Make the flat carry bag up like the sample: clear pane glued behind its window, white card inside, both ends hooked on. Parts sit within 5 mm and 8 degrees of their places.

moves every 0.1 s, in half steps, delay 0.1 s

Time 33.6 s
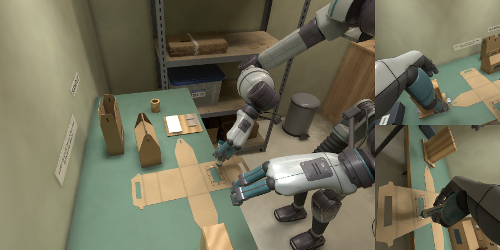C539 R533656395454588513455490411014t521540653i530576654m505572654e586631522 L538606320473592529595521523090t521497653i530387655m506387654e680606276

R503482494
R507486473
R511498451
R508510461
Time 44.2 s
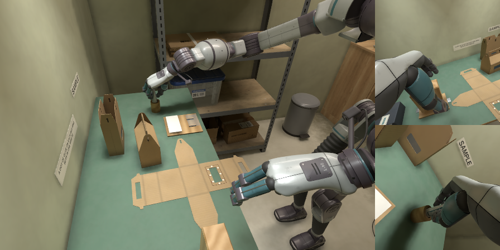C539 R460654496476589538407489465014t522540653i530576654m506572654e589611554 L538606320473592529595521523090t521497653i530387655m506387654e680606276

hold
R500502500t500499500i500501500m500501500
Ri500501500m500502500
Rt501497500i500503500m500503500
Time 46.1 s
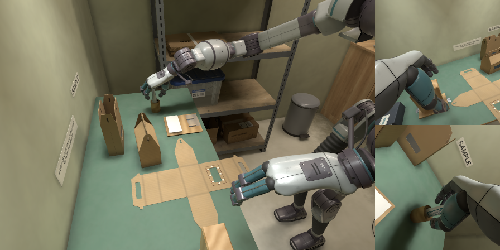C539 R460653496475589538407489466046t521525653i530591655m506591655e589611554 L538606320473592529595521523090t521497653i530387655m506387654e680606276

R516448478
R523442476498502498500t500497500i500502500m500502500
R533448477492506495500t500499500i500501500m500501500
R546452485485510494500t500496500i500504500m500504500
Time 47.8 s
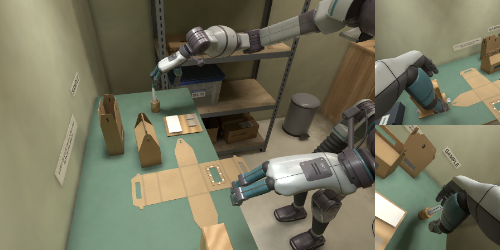C539 R477634488484596524403489479063t521514654i528604656m506590651e592608560 L538606320473592529595521523090t521497653i530387655m506387654e680606276

Rt501477498i494521497m502472448
Rt500485497m502488464
Rt500492498m501498485
Rm500499494
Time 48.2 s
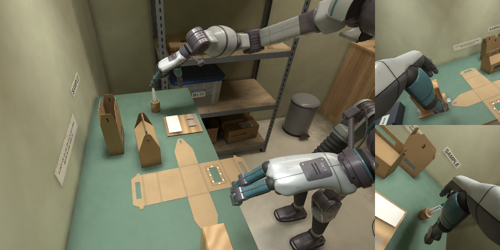C539 R477634488484596524403489479083t521488652i522628653m508555596e592608560 L538606320473592529595521523090t521497653i530387655m506387654e680606276

Ri500501500
hold
hold
R511510493494500497500t500502501i500497501
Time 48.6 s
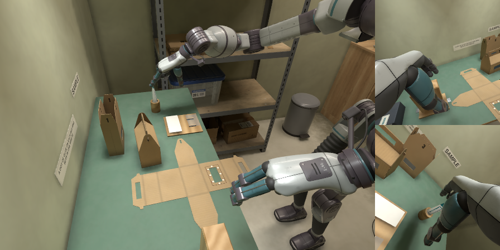C539 R477634488484596524403489479085t521486652i522630653m508554593e592608560 L538606320473592529595521523090t521497653i530387655m506387654e680606276

R523520488490500495500t500506502i500498501
R536530484487500495500t500507501i500496501 L500500500
R542532480485500494500t500505501i500495501
R545538477483500492500t500504500i500495501e528512517
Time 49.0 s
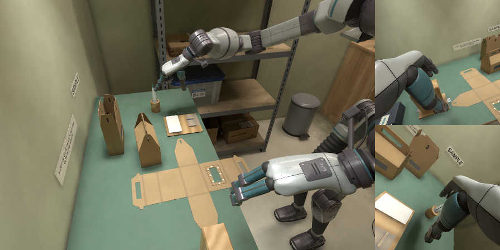C539 R483639485487598516403491479076t522493654i522624654m508554593e595610561 L538606320473592529595521523090t521497653i530387655m506387654e680606276

R545538477481500492500t500504500i500496500
R545540477481500492500t500504500i500496499
R545540479483500492500t499505500i499496498
R545538479483498492500t499507500
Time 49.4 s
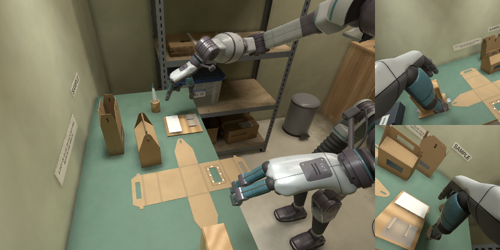C539 R493648479493600503402494481066t522497654i522614657m508554593e601613564 L538606320473592529595521523090t521497653i530387655m506387654e680606276

R545540479483498492500t500509500i500496499
R545540477483500492500t500510500i500497500
R543540476483500492500t501509499i500494500
R538540480483500494500t501509494i500492497
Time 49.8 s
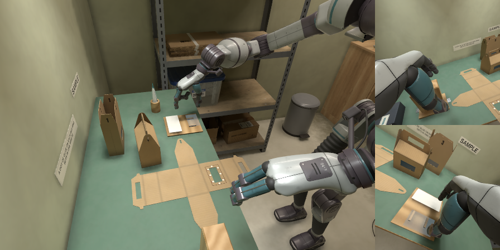C539 R503656474498600490402496481054t521508654i522609655m508554593e609616567 L538606320473592529595521523090t521497653i530387655m506387654e680606276

R530542485487500495500t501509490i501490491
R519544492t500505492i500494492
R506542497i501496492
R500534498498500500500t501503494i501497492
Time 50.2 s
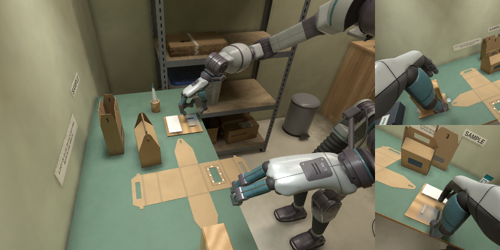C539 R508665471501599483402498481038t522518645i522599647m508554593e614620568 L538606320473592529595521523090t521497653i530387655m506387654e680606276

R500524500t500504497i500498500
R500512502t501510495i501493500m500500497
Rt500501497i500500499m500500501
Rt500503499i501495496m500500499
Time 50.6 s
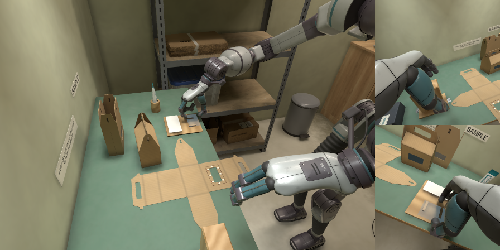C539 R508669471501598482402498481029t523524640i523593644m508554591e616622567 L538606320473592529595521523090t521497653i530387655m506387654e680606276

Rt500506500i501492496m500500496
Rt500498499i500502498m500500501
Rt501499499i500502500m500500501
Rt500494499i499507500m500500504
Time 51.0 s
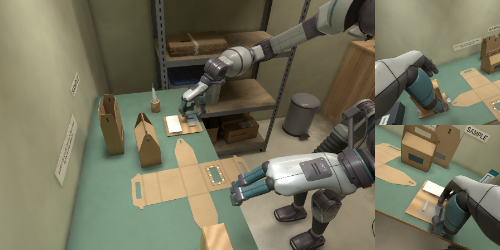C539 R508669471501598482402498481026t523526639i524590640m508554591e616622567 L538606320473592529595521523090t521497653i530387655m506387654e680606276

hold
Rt500497500
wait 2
R500502500
R500508500
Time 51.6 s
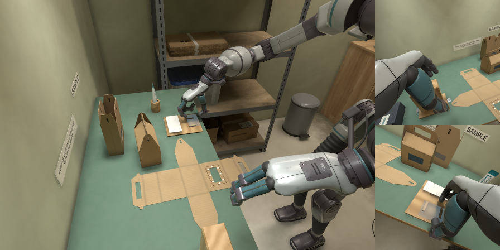C539 R508669471501598482402498481033t523521638i523595640m508554593e616622567 L538606320473592529595521523090t521497653i530387655m506387654e680606276

R500512500
R500512500
R500510500502498500500
R500512500
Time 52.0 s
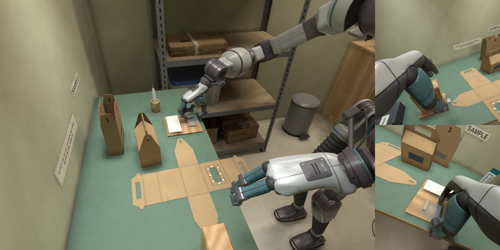C539 R508671471501598482402498481033t523521638i523595640m508554593e616623567 L538606320473592529595521523090t521497653i530387655m506387654e680606276

R500512502
R500512502
R500510500
R500510500
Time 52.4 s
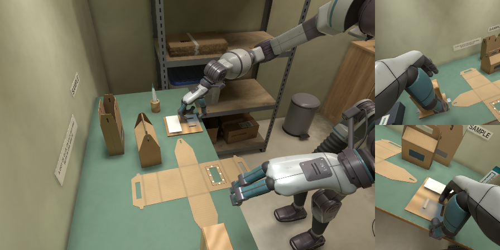C539 R508674471501599483402498480033t523521638i523595640m508554593e617623566 L538606320473592529595521523090t521497653i530387655m506387654e680606276

R500510500e498496502
R500508500
R500508500
R500510500
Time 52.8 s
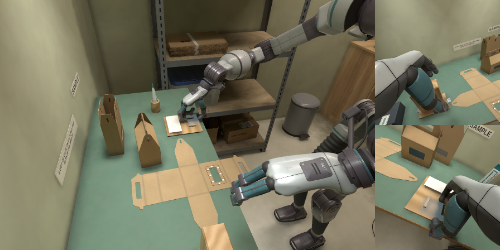C539 R508676471501599483402498480033t523521638i523595640m508554593e617623566 L538606320473592529595521523090t521497653i530387655m506387654e680606276

R500508500
R500500500
hold
R500500500
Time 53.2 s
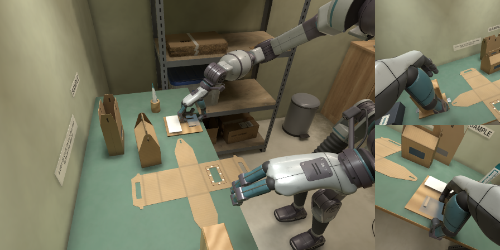C539 R508676471501599483402498480033t523521638i523595639m508554593e617623566 L538606320473592529595521523090t521497653i530387655m506387654e680606276

hold
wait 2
R500498500
R500496500t501502496i501498497
Rt501506495i501495495
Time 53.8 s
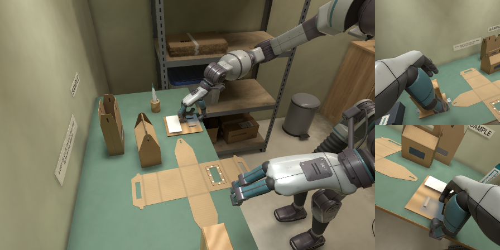C539 R508676471501599483402498480034t523521638i523595640m508554593e617623566 L538606320473592529595521523090t521497653i530387655m506387654e680606276

R500500500
Rt500500501i500501500
Rt499500502i500499501m500500498
Rt499501502i500498501m500499496
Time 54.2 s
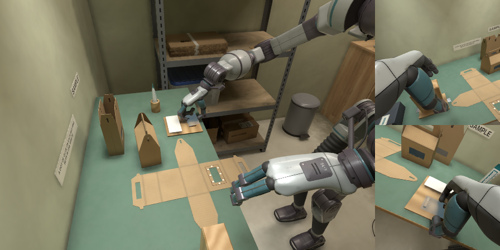C539 R508676471501599483402498480027t524525634i524592636m508554593e617623566 L538606320473592529595521523090t521497653i530387655m506387654e680606276

Rt500503499i501497499
Rm500500496
Ri500498499m501500496
Rt500502498i500497499m501500496
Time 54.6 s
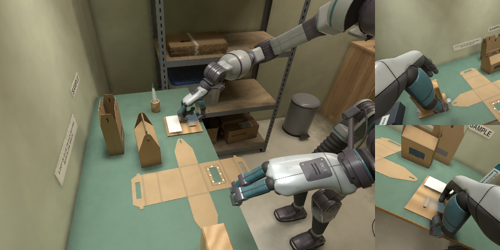C539 R508676471501599483402498480025t524526635i525591636m508554589e616623566 L538606320473592529595521523090t521497653i530387655m506387654e680606276

Rm500500496
Rt500500499i500499500m500501507
hold
Ri500501500
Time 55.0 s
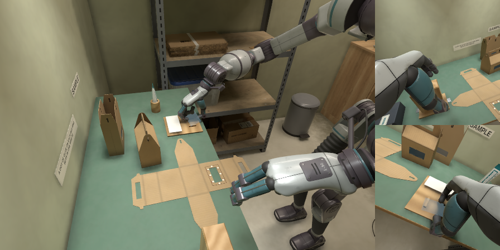C539 R508676471501599483402498480022t524528633i525588635m509554586e617623566 L538606320473592529595521523090t521497653i530387655m506387654e680606276

hold
Rt500499500i500502500
Rt500497500i499503500
R498498500
Ri500502500
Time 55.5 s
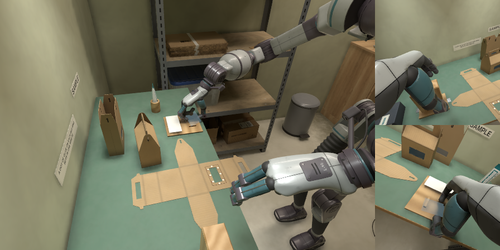C539 R508676471501599483402498480025t524527633i525590635m509555593e617623566 L538606320473592529595521523090t521497653i530387655m506387654e680606276

Ri500501500
Rt500497502i499502502
hold
R502498500t500498502
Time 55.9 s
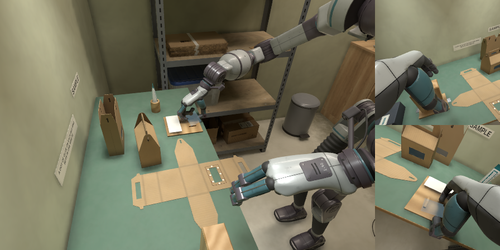C539 R508675471501599483402498480029t524524634i524592635m509555593e616623566 L538606320473592529595521523090t521497653i530387655m506387654e680606276

Rt500499502i500501502
R500498500t498498504i499502504
R500496500t500499502i500501502
R502494500t499497505i499503505
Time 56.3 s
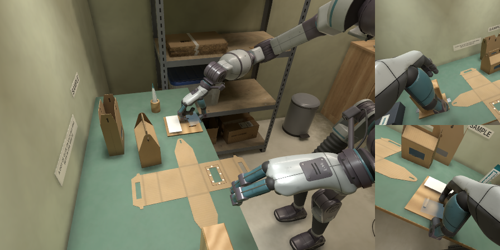C539 R508675471501599483402498480033t524522637i524595639m509555593e616623566 L538606320473592529595521523090t521497653i530387655m506387654e680606276

R502494500t500499501i500501501
R504494500t498496507i498504506
R502494500t499499502i500500501
R502494500t499496506i499503506
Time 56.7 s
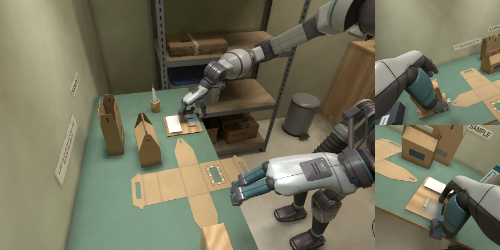C539 R509674471501599483402498480037t523519641i523598643m509555593e616622567 L538606320473592529595521523090t521497653i530387655m506387654e680606276

Rt499499505i499502505
R500498500
Rt500500502
hold
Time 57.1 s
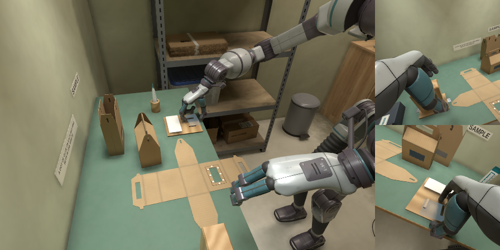C539 R509673471501599483402498480042t521516648i521601650m509555593e616622567 L538606320473592529595521523090t521497653i530387655m506387654e680606276

hold
R500498502500496500500t500500498i500499498
R500498502500492500500t501503492i502496492
R498498502500490500500t501504491
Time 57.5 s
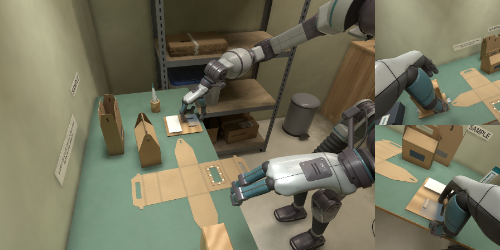C539 R509673471502599483402498479041t522516648i521601650m509555593e616622567 L538606320473592529595521523090t521497653i530387655m506387654e680606276

R498500502500490500500t500503498i500498500m500500499
R498500502t501509498i501491499m500499497
R498502500498496500500t501502495i501497494m499500500
Rt501505498i501496498m500500499
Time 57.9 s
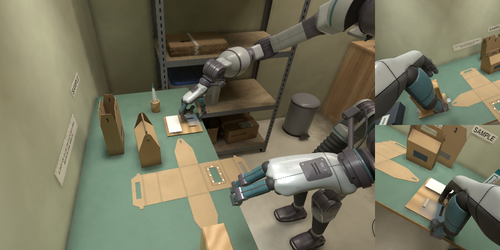C539 R509673472503599483404498473033t523521642i523596645m509555592e616620568 L538606320473592529595521523090t521497653i530387655m506387654e680606276

R500500500500498500500t501509497i501492498m500500497
Rt500498497i500502497m500500501
Rt500501499i500498497m500499500
Rt500505499i501495497m500500498
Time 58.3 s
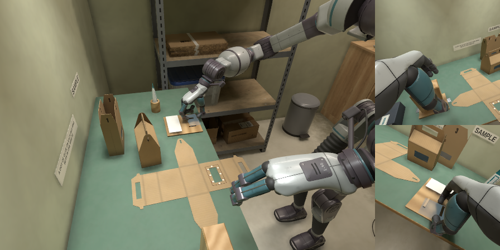C539 R508673472503598483404498471021t524529637i524587640m509554590e615620569 L538606320473592529595521523090t521497653i530387655m506387654e680606276

Rt500497500i500503500m500500501
Rt501496497i500505498
Rt501497496i500503497
Rt500498497i500501497
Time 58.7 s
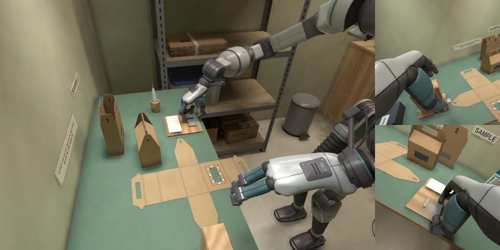C539 R508673472503598483404498471025t524526636i524591638m509554592e615620569 L538606320473592529595521523090t521497653i530387655m506387654e680606276

hold
hold
Ri500501500
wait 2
R498504500
R498508500
